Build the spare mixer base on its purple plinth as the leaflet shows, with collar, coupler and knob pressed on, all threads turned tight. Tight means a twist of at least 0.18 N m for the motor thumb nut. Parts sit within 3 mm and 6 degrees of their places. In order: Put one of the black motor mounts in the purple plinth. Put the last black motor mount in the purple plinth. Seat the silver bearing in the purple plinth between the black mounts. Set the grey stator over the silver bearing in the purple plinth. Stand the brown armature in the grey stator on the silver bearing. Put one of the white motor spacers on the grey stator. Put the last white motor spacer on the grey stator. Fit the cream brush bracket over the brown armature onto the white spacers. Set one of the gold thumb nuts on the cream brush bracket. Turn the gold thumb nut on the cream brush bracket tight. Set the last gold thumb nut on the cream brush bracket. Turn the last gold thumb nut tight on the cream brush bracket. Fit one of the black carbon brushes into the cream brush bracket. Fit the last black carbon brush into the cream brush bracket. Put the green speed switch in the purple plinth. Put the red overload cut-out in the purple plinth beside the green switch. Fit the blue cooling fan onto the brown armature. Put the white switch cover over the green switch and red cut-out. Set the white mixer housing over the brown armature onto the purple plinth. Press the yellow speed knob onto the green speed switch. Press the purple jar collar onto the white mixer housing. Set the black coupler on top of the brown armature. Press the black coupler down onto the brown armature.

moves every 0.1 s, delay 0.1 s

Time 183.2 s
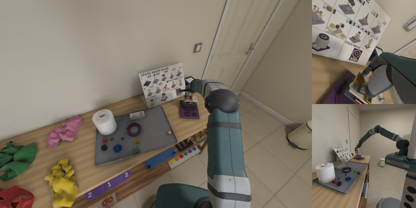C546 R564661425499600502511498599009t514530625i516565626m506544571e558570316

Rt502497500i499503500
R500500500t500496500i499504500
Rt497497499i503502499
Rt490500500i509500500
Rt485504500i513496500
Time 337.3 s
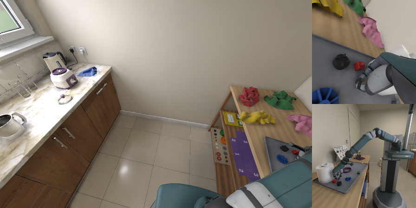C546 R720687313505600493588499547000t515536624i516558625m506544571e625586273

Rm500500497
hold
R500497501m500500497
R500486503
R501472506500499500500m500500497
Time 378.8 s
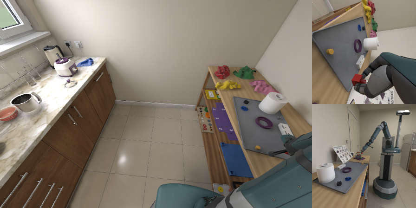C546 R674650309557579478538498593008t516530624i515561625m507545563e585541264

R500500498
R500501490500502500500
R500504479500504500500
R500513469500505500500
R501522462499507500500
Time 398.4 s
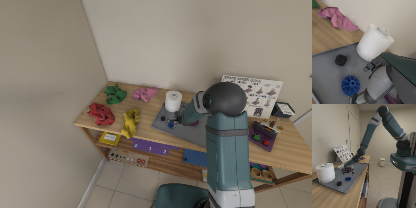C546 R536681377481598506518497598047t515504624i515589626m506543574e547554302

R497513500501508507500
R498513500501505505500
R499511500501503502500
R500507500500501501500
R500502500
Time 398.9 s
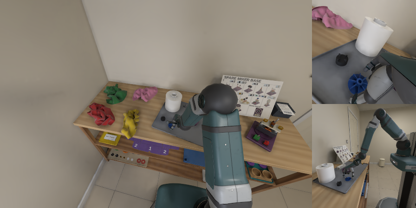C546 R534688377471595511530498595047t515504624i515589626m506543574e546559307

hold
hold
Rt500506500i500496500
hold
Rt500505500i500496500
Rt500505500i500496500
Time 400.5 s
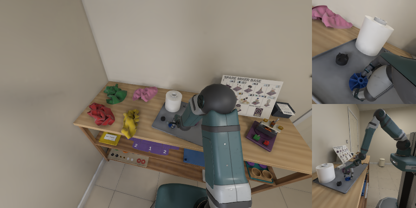C546 R534688377471595511531498595024t515519624i515572626m506543574e546559307

Rt500504500i500494500
Rt500502500i500496499
Rt501507499i501491498m500500498
Rt501512497i502487496m500500497
Rt501514497i502486496m500500497
Rm500500497
Rm500500497
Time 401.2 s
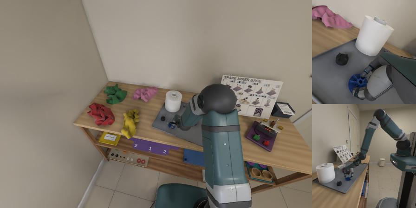C546 R534688377471595511531498595021t515520624i516568626m506543571e546559307

Rm500500497
Rm500500497
R502499500
R511492499500502500500m500500497
R522484497500505500500
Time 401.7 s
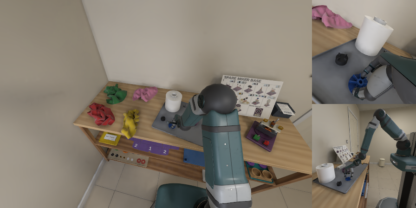C546 R535688377471595511531499595021t515520624i516568626m506543566e546559307

R535482495500508500500
R545483495500510500500m500501498
R550484495500511500500
R552485495500511500500
R553485494500511500500
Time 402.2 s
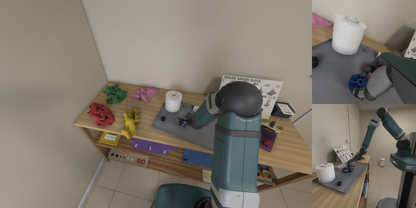C546 R556678375473595516546498589022t515520624i516568626m506544563e555552300

R553485494500512500500
R553485494500511500500
R553485494500511499500
R553485493500511500500
R553485493500511500500
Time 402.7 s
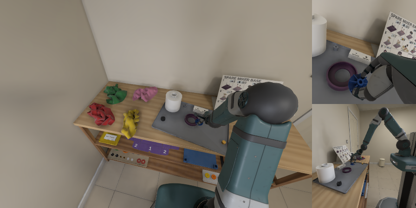C546 R584670372477595521564498577022t515520624i516568626m506544563e565547292

R553485494500511500500
R554485494500510500500
R553485493499510500500
R553485493500510500500
R553485493500510499500
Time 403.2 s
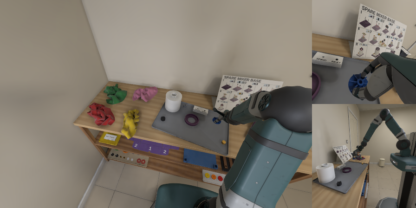C546 R609663369481595525577499564022t515520624i516568626m506544563e573545286

R552485493500509499500
R552485493500509500500
R553485493500509500500
R553485493500508500500
R552485493500508500500
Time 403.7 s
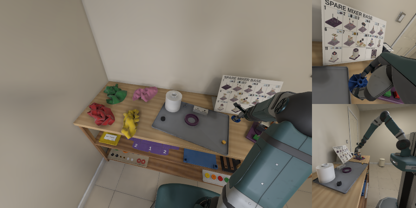C546 R639654366486595528588499548022t515520624i516568626m506544563e581546283

R552485493500508500500
R552485493500507499500
R552485493500507499500
R552485493500507500500
R552485493500507500500
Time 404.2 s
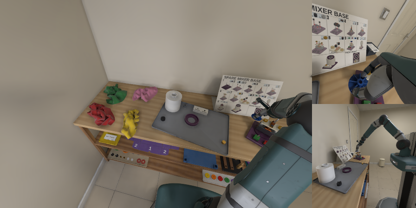C546 R667646363489595529594500535022t515520624i516568626m506544563e590551282

R551486493500506499500
R548487493500506499500
R543489494500505500500
R534496496501504500500
R523502497501503499500
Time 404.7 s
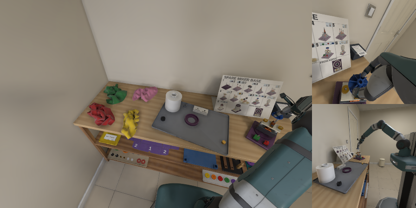C546 R692639360492595530597500525022t515520624i516568626m506544563e602560283

R512503497
hold
hold
R500500500
hold
R500502500
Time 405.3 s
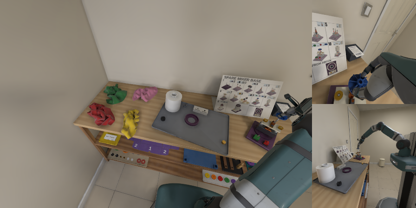C546 R697640359493595531597499523022t515520624i516568626m506544563e605564283

R500505500499499500500
R501506500
R501506500
R500505500
R500504500
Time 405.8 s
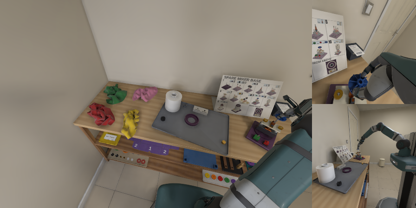C546 R697642359493595530597500524022t515520624i516568626m506544563e606565284

R500504500
R500504500
R500504500
R500504500
R500504500
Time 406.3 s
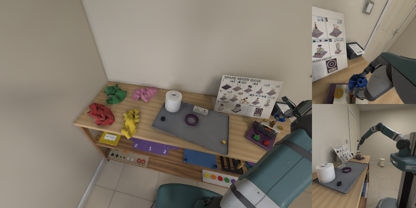C546 R697645359493595530597499524022t515520624i516568626m506544563e606566284

R500504500
R500503500
hold
R500503500
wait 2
R500505500
R500508500
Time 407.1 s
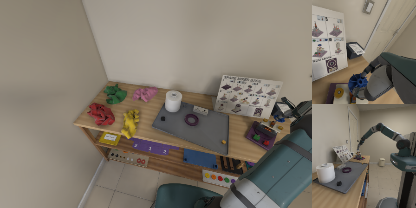C546 R697645359493595530597499524022t515520624i516568626m506544563e607566285

R500509500
R500512500
R500514500
R500516500
R500518499
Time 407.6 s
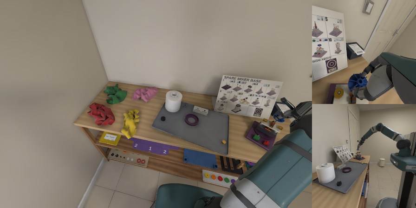C546 R698646359494595531597498524022t517519625i516568625m506544563e607566285

R500519499
R500520500
R500520500
R500519500
R500519500
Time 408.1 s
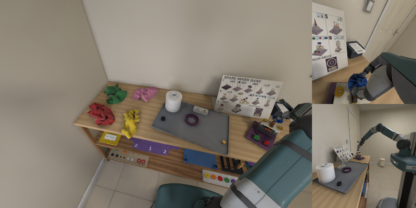C546 R698649359494595531597498524022t518519625i516568625m506544563e608567286

R500520500
R500520499
R500520499
R500520500
R499520500
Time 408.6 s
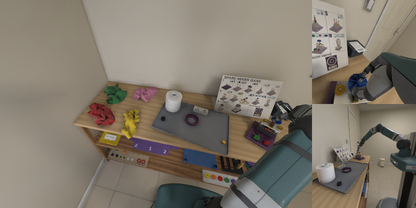C546 R698652359494595531597498524022t518519625i516568625m506544563e609568286

R499520500
R500520499
R500520499
R500520500
R500520500
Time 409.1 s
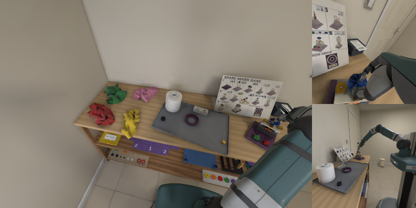C546 R698655359494595531597498524022t518519625i516568625m506544563e609570287

R500520500
R500520499
R499521499
R499523500
R502502502500500500500
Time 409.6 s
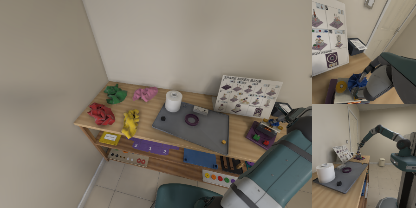C546 R698657360495595531597498524022t518519624i516567625m506544563e610571287

hold
hold
hold
hold
hold
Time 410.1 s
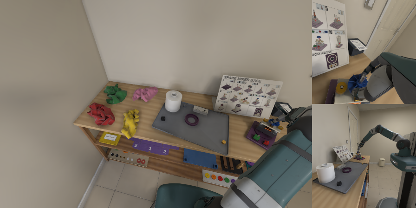C546 R698656360495595531597498524023t516518625i516567625m506544563e609570286

hold
hold
R501502500
hold
R501501500
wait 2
R500500500t500514497i501490497m500500501
Rt499509499i500498499m500499505
R501499500t500502500i500506500m500501507
R501498500t500499500i500508500m500501508
R501498500t500499500i500508501m500500506
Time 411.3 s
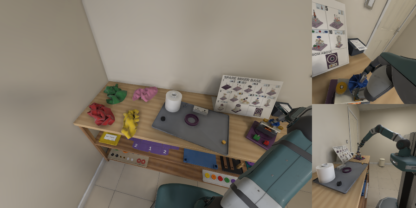C546 R698656359494595531597498524022t515519625i515568625m506544566e609570286

R500498500m500499504
hold
hold
hold
R496488502500499500500t500492500i500508500
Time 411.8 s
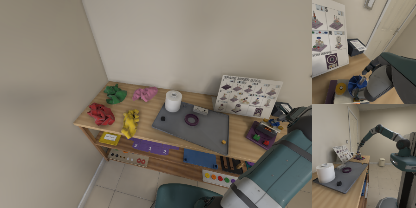C546 R698655359495595531597498524027t515518625i515576626m506544574e609570286

R490478505499498500500
R476481512498494499500
R463493520498491499500
R457504525498490499500
R456510525498490499500
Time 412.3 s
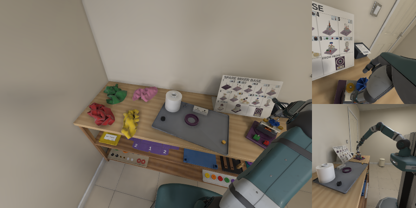C546 R690649363494595529595497530038t515510625i515584626m506544574e603564287

R455512525497489499500
R454512525497489499500
R454513526498489499500
R454513526498489498500
R455513525498488498500
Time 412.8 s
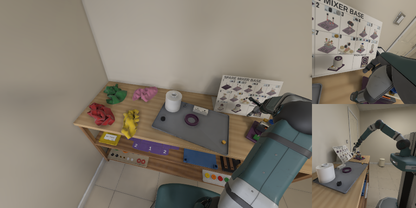C546 R667654376491597523587497548039t515510625i515584626m506544574e595561292

R455512526498488498500
R454512526498488499500
R454512526498489499500
R454513525498489499500
R454513525498488498500
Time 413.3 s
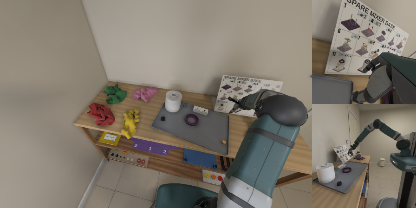C546 R640662391490598516573496568039t515510625i515584626m506544574e587562299

R454512525498488498500
R454512525499488498500
R454513525499488498500
R455512525499489498500
R459513522499490499500
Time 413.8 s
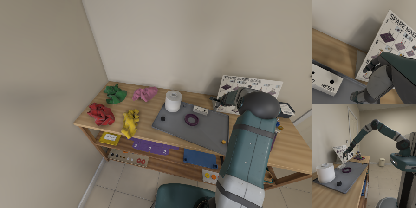C546 R616669404491599511556496583039t515510625i515584626m506544574e579566307

R465512519499491499500
R475513513499494499500
R484512508500496499500
R492507504
R497502502
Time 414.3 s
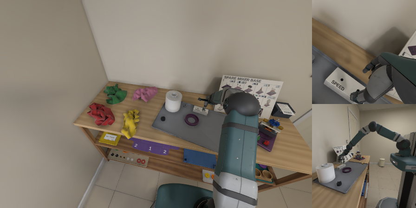C546 R601676412492599507544497590039t515510625i515584626m506544574e574572313

hold
hold
R496511499
R493521498499499500500
R494522499
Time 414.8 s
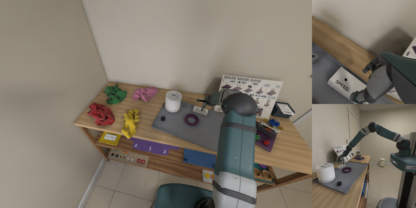C546 R599680413492599507543497590039t515510625i515584626m506544574e573574315

R497517500
R499510499
R500503499500500500500
hold
R500500500
Rt500506500i500496500
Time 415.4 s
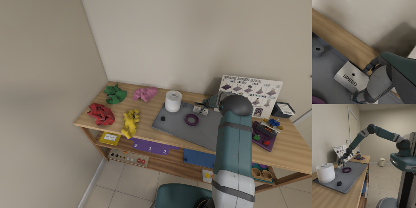C546 R598686412492599507542497591039t515510625i515584626m506544574e573577317

hold
Rt500506500
Rt500504500i500495500
Rt500503500
Rt500503500i500495500
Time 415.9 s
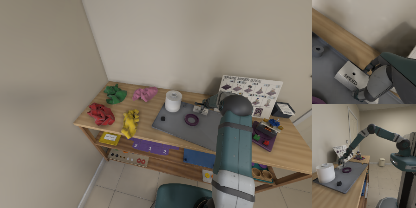C546 R598686412492599507542497591029t515517625i515578626m506544574e573578317

Rt500504500i499494500
Rt500501499i500497499
Rt501505499i501494499m500500498
Rt501507499i501493499m500500497
Rt501508499m500500497
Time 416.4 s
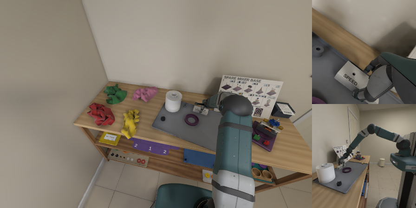C546 R598686412492599507542497591027t515518624i515575625m506544573e573578317

Rm500500497
Rt500507499m500500497
Rm500500497
hold
R500500500500499500500m500500497
R499500501498495496500
